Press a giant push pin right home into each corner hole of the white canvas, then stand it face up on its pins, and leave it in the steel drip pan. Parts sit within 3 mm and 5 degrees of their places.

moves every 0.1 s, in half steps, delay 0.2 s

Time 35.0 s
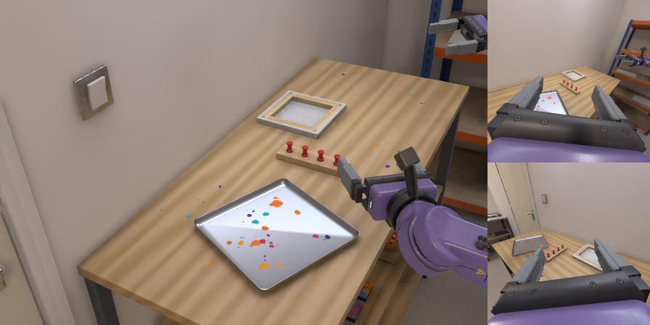C534 R617634581401507486485484598094e755621585 L547626438480507598598505520094e636630354

hold
B504500505
B513500519
B525501539
R490502499 L492504499 B535502555
B542502563
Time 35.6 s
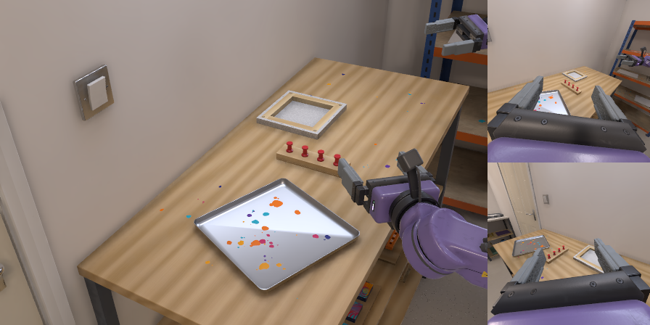C534 R609633579402506481480484597094e745621590 L546626433475506597597506524094e637630353

R492502497 L493504497 B543502563
B539502559
B531502548
L508496499 B519501529
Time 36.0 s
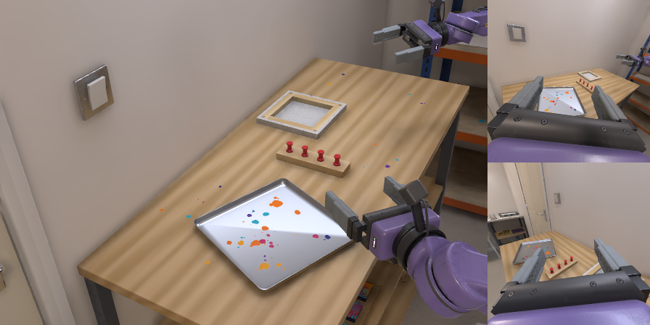C534 R573634568407507464463484592094e707621603 L537627413459507591591505541094e644630351

L506496501
R509498505 L507496505
hold
L502498502
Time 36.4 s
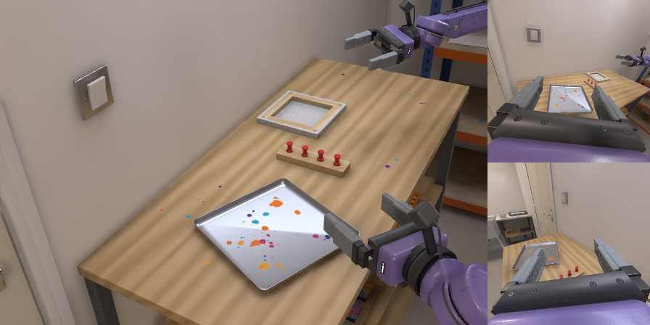C534 R564634564409507459458484589094e695621606 L536626407454507589589505546094e645630351

hold
hold
hold
hold
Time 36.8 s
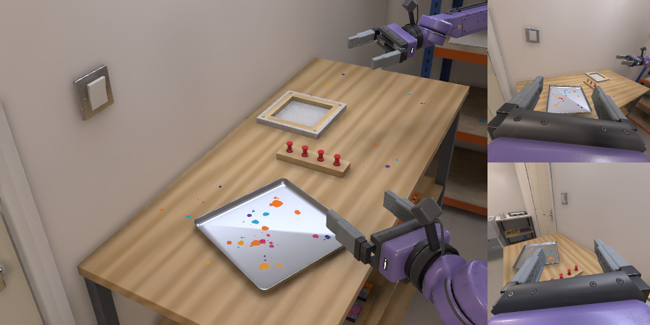C534 R564634564409507459458484590094e696621606 L536626407454507589589505546094e645630351

hold
hold
hold
R464500487493506493460
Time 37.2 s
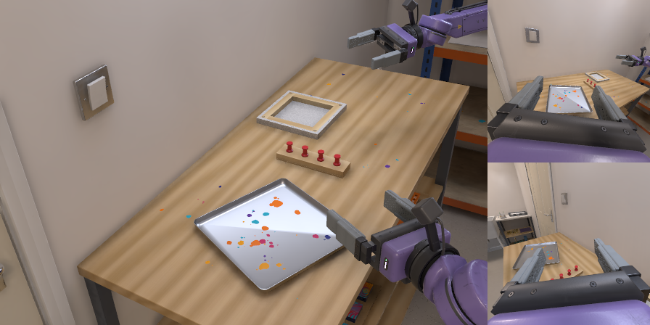C534 R565634564409507459458484590094e696621606 L537626408454507589589505546094e645630351

R431500471488512484460
R412512448486512472460
R414530433491510463476
R428550431496508458500
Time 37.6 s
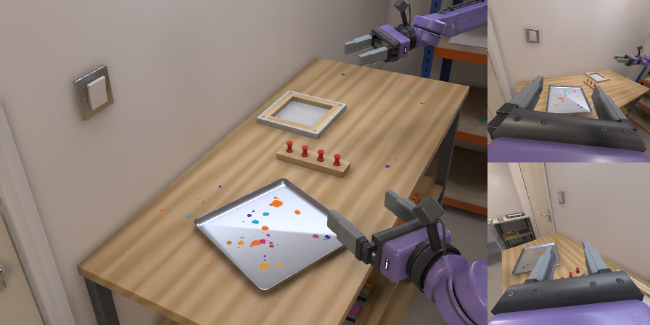C534 R555634560408512463462493592036e683617612 L537626408454507588589505546094e645630351

R442560446502508455500
R451568471508508454500
R454572490510510456500e405506497
R454576503512510458500e408498493
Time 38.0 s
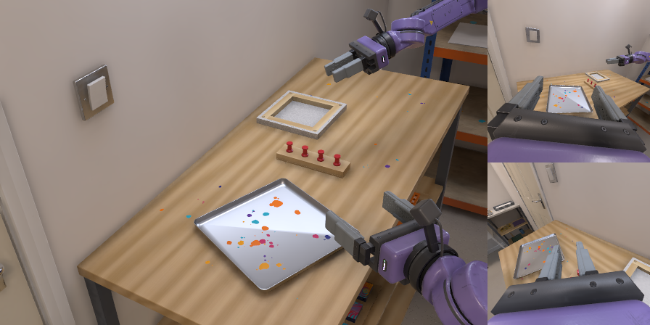C534 R543644550413536467466503594030e660615616 L537626407454507588589505546094e645630351

R456576504514510458500e409494487
R458578506516508457500e411496482
R462576505516508457500e412500476
R465578507514510458500
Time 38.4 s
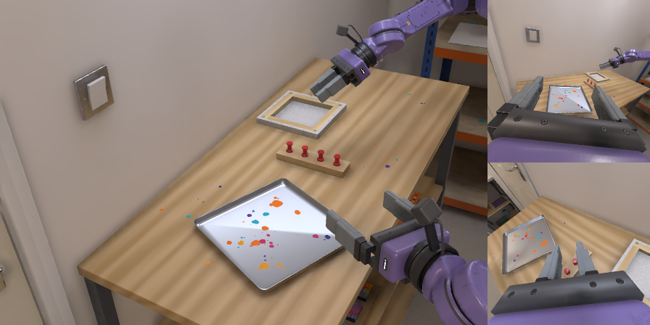C534 R535658551424560476473504596030e644615614 L537626407454507588589505546094e645630351

R467578507514510458500
R469580506514512458500
R470578504512512460500
R474568504511512466500
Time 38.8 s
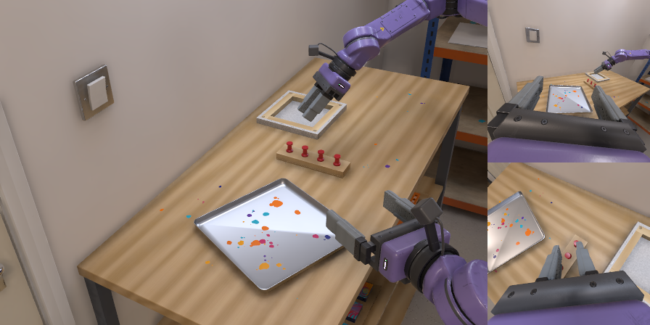C534 R528672552442580486479502598030e628615608 L537626408454507588589505546094e645630351

R480554505508508473500
R488532504506506483500
hold
R500502500
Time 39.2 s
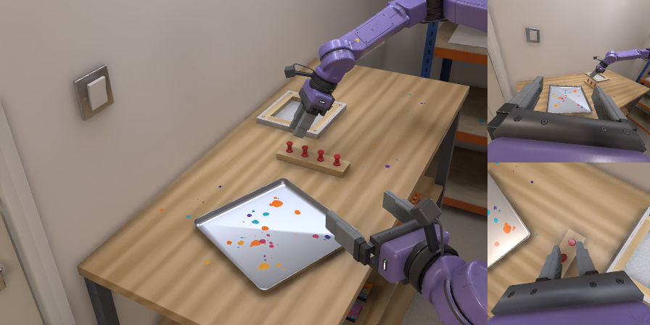C534 R524683553458590493485500599030e617615601 L537626407454507588589505546094e645630351

hold
hold
R488520504
R478542505
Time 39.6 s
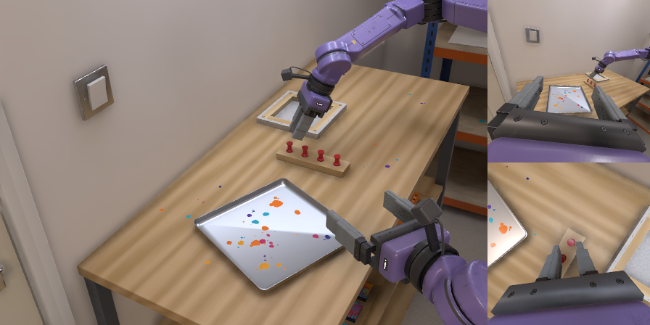C534 R524683553458591494486500599030e616615601 L537626407454507589589505546094e645630351

R474556504
R476552499
R484532498
R494514499
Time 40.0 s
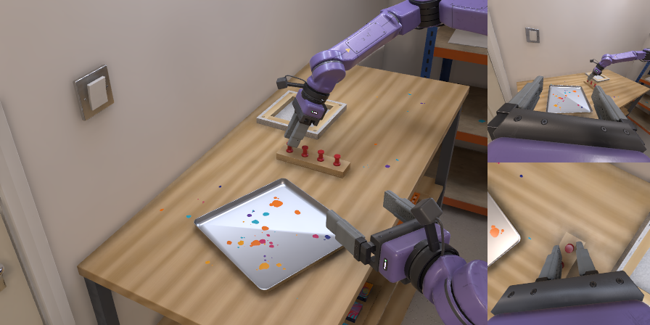C534 R520691553458591494486500599030e613619598 L537626408454507588589505546094e645630351

hold
hold
hold
R500500500500500500470
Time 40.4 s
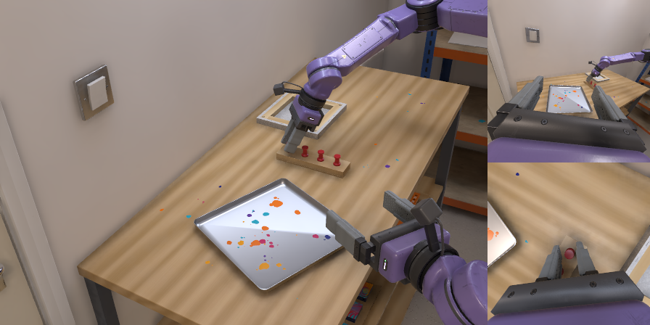C534 R519693553458591494486500599030e612620597 L537626407454507589589505546094e645630351

hold
R500500500
hold
R500498500
